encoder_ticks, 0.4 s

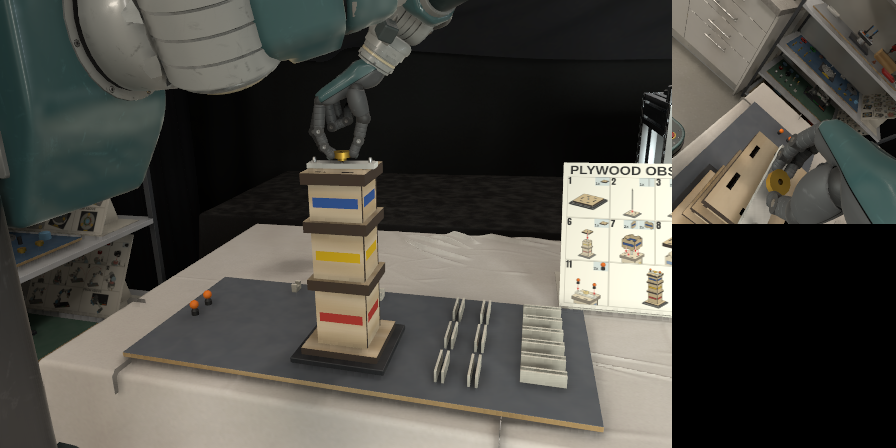R joints 114 53 -119 102 136 -60 -66, 476 -127 361, -1 -1 -100, -13 99 -1, 20, tips 15 29 124, 24 64 125, 6 65 125, -10 40 59, -21 40 53. Torso joints 756. Base. Camera -336 -407 498, 90 33 -29, 33 -94 -5
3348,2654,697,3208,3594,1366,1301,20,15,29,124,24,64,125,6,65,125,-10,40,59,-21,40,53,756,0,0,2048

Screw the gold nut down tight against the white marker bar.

3536,2688,493,3390,3320,1657,1919,5,17,43,121,23,57,124,6,57,122,-10,42,57,-21,40,52,757,0,0,2048
